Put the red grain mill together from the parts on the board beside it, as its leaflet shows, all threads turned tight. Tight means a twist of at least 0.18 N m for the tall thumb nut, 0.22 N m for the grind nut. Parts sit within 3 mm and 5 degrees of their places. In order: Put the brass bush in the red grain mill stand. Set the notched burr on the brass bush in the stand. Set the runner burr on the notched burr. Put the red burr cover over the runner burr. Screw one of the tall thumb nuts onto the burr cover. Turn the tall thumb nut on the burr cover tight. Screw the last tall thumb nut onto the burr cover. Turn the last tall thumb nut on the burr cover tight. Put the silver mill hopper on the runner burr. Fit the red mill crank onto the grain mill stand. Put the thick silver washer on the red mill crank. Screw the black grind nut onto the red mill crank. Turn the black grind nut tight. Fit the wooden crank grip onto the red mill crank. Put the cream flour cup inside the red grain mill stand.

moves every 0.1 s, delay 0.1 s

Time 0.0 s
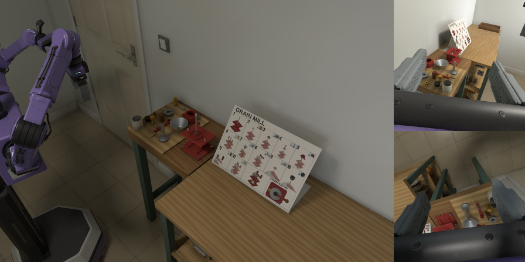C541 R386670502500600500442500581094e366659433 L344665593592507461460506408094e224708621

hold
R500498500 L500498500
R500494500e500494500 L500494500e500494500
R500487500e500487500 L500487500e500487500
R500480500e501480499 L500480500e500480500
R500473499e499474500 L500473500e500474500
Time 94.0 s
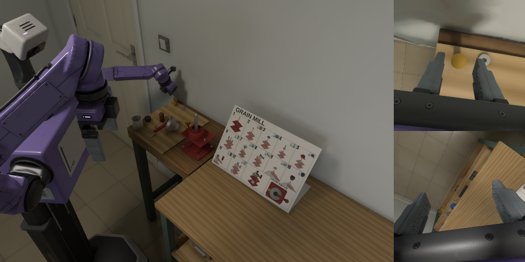C541 R445625382500600500507500600094e386614342 L467753618530590532572500431044e370693576

hold
hold
hold
L500500500500500500472
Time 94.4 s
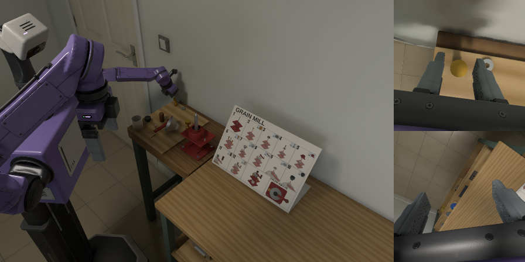C541 R445625382500600500507500600094e386614342 L468757619530590532572500431044e373693576

hold
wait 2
L500498500
L500487500
L501473500
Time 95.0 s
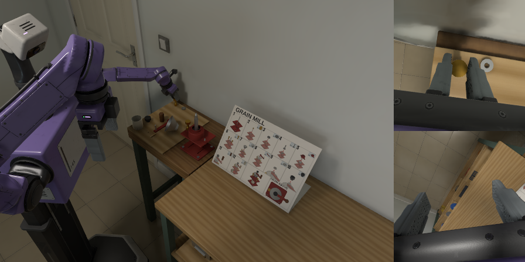C541 R445625382500600500507500600094e386614342 L468757619530590532572500431025e373693576

L501457499
L501447496
L503442490500499500500
L507442482
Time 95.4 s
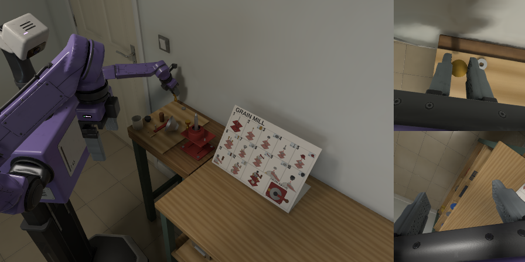C541 R445625383500600500507500600094e386614342 L469746619530590532572500431025e372691576

L512448470500498500500
L518455459500498500500
L522463449500498500500
L524470442500497500500
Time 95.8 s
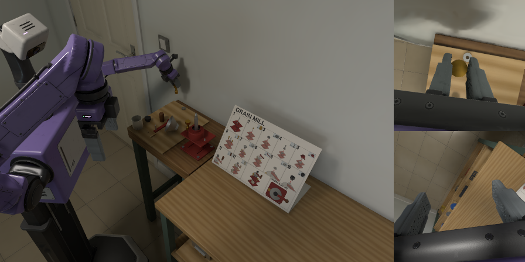C541 R445625383500600500507500600094e386614342 L471730612530590532573500432025e373688577

L525475438
L526477437500497500500
L526478436500497500500
L526479436500497500500
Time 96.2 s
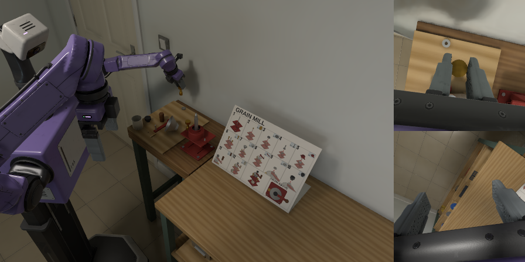C541 R445625382500600500507500600094e386614342 L479721593529590533575500434025e380682579

L525479436500497500500
L525478437
L525478437500498500500
L525478437500497500500
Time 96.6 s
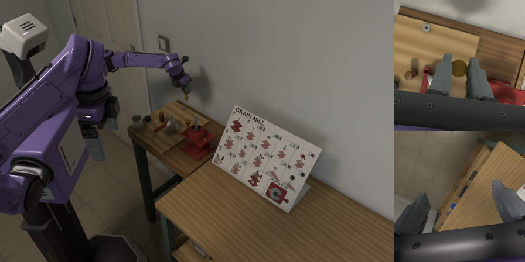C541 R445625382500600500507500600094e386614342 L487714573528590535578500437025e393674579

L526479437
L526479437499497500500
L526479436499497500500
L525479436
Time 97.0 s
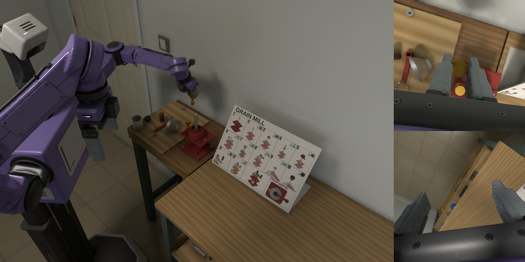C541 R445625382500600500507500600094e386614342 L495707553527590536579501439025e408662575

L525481437500498500500
L525486439500498499500e545480465
L522501445500498499500
L519516453500498499500
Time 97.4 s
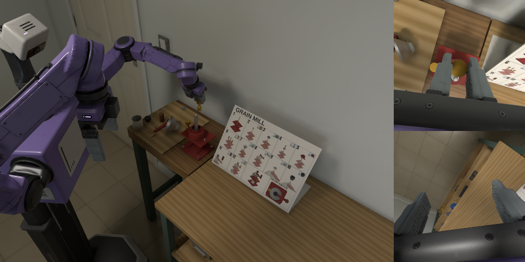C541 R445625382500600500507500600094e386614342 L503701533525590536581501442025e423653564

L513530467
L508538480499499500500
L504542491
L501543497
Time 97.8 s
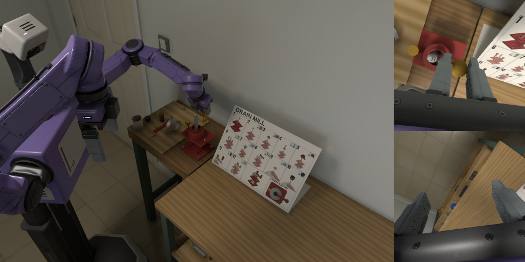C541 R446625382500600500507500600094e386614342 L508708520525589537582501443025e433653557

L500542499
L499541500
L500538500
L499534500
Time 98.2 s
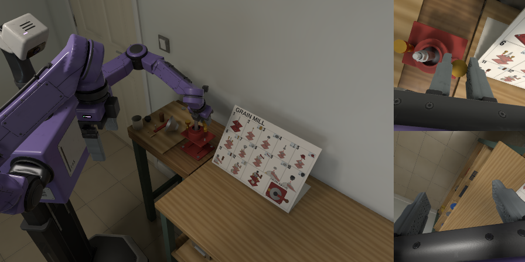C541 R445625382500600500507500600094e386614342 L509723519525590537583500444025e435660556

L499523500
L499513500
L500504500
hold
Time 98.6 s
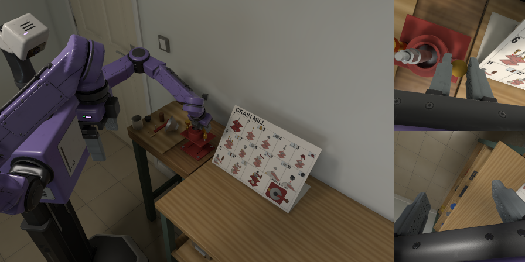C541 R446625382500600500507500600094e386614342 L509731519525590536583500444025e436662556

hold
L500503500501500500500
L500506500
L499509500
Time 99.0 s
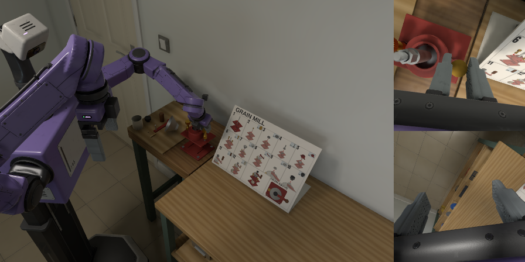C541 R445625382500600500507500600094e386614342 L509731519525590537582500443025e436663556

L499509500
hold
hold
hold
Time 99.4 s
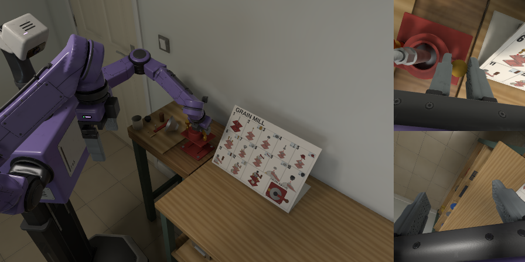C541 R445625382500600500507500600094e386614342 L509734520525589537582501443025e437663555

L500502500500500500510
L500502500500500500508
hold
hold
hold
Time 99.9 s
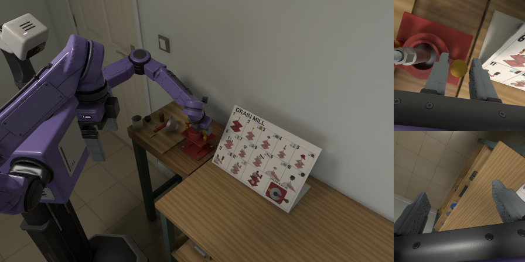C541 R445625382500600500507500600094e386614342 L509734520525589537582501443033e437664555

L499500500497500502500
L499500499493500504500
L499500499489500507500
L499500499486500509500
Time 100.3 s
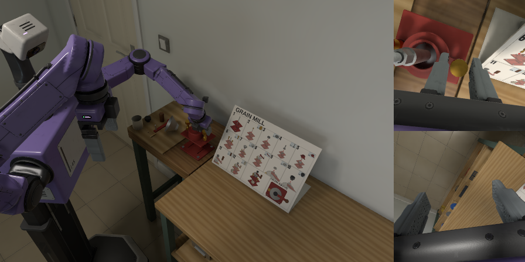C541 R445625382500600500507500600094e386614342 L509734519523591534582501443033e436664556

L499500498484500511500
L499499498483500511500
L498500497483500511500
L498500498483500511500
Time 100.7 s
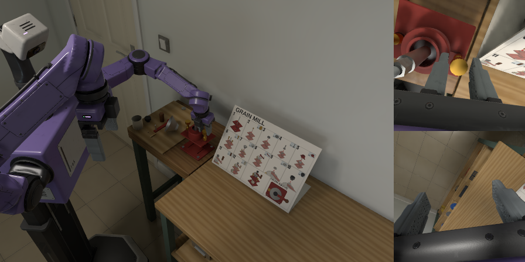C541 R445625382500600500507500600094e386614342 L508734519510598515582501443033e435666558

L498499498485500509500
L499499498488500507500
hold
L500499499496500502500
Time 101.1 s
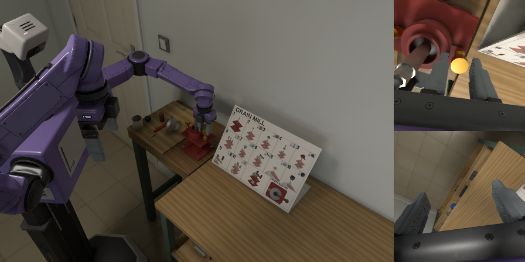C541 R445625382500600500507500600094e386614342 L508734518501600501582500443033e435667558

hold
hold
hold
hold
L500500500500496500500
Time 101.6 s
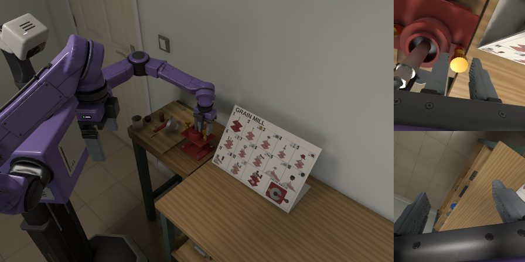C541 R445625382500600500507500600094e386614342 L508734518501600500582499443033e435667558

L499500500500478500500
L499500500500456500500
L499500500500439500500
L500500500500431500500e501508500
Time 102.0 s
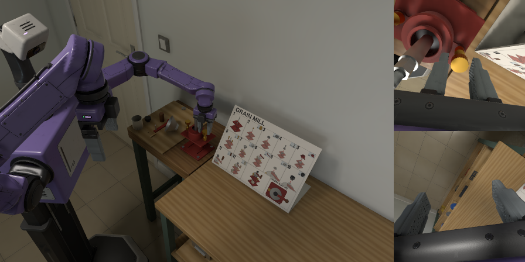C541 R445625382500600500507500600094e386614342 L508734518501600500597499476033e434668558

L500500500500428500500
L500500500500427500500
L500500500500427500500
L500500500500427500500
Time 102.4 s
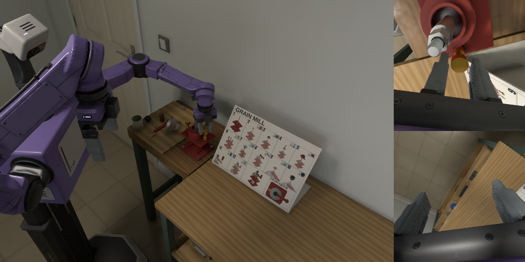C541 R445625382500600500507500600094e386614343 L508734518500600500590500543033e434670558

L500500500500427500500
Re500500499 L500500499500429500500e500511500
L500499499500443500500e498529500
L500499499500458500500e499544497
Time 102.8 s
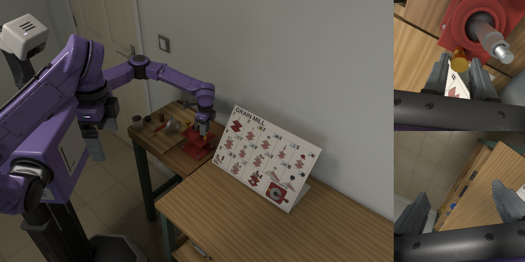C541 R445625382500600500507500600094e386614343 L508734518500600501533499594033e435672558

L500500501500471500500e498553494
L500500502500476500500e497551491
L500501502500478499500e498547488
L500500501500479499500e498541486
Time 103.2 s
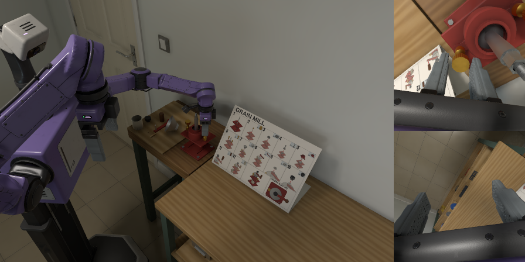C541 R445625382500600500507500600094e387614342 L508734518500600501499499600033e434686557

L499500501500480500500e498536485
L499500501500485500500
hold
L500500500500496500500
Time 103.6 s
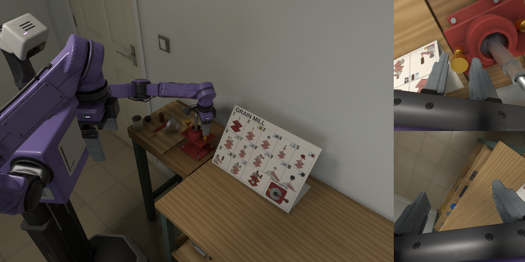C541 R445625382500600500507500600094e387614342 L508734518500600500479500598033e434698553

hold
hold
hold
L500500500500500500483
hold
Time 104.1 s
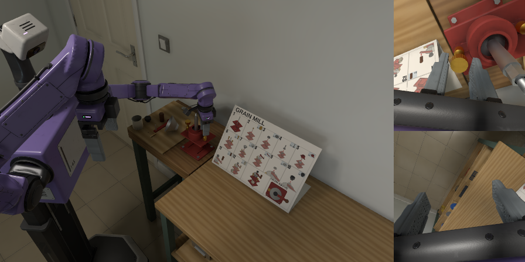C541 R445625382500600500507500600094e387614342 L508734518500600500477500597033e434699552

hold
hold
L500500500500510500500
L500500500500532500500
L500500500500553500500
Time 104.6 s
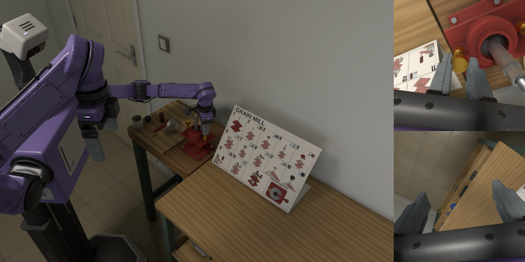C541 R445625382500600500507500600094e387614342 L508734518500600500478500598025e434699552

L500500500500566500500
L500500500500571500500
L500500500500573500500
L500500500501574500500
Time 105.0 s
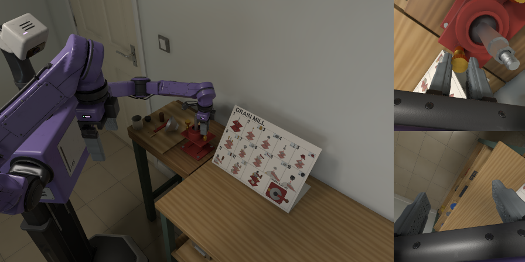C541 R445625383500600500507500600094e387614342 L508734518500600500539500592025e433695554

L500500500501574500500
L500500500501574500500
L500500500501574500500
L500500500500574500500
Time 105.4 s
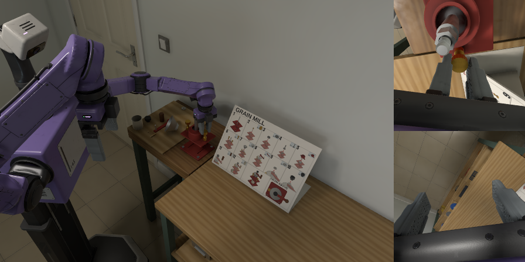C541 R445625382500600500507500600094e387614342 L508734518500600500594500535025e434690556

L500500499500574500500
L500500499500574500500
L500500500500574500500
L499500500500574500500e501490502
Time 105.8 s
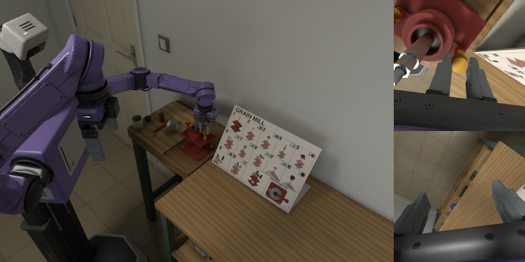C541 R445625382500600500507500600094e387614342 L508734518500600500590500456025e434685557

L499500500500574500500
L499500500500574500500
L499500500500574500500
L499500500500574500500e500494501
